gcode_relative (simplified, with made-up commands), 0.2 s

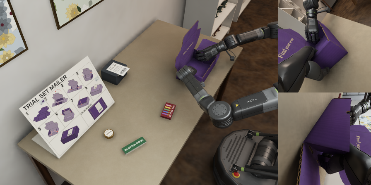R 584 -108 22, 78 -7 -62, 8 100 0, 0, tips 15 35 123, 21 47 124, 4 49 124, -13 47 122, -27 48 109. L 549 112 22, 24 -19 -95, 3 98 -19, 4, tips 16 -38 123, 22 -56 124, 5 -56 125, -13 -57 122, -27 -58 110. Base. Camera 170 1196 1089, 38 -57 -73, -83 -55 0

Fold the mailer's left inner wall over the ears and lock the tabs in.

T2 G91 G1 X-0.2 Y-1.0 Z-1.7 A7.0 B-0.4 C1.5 S0.0
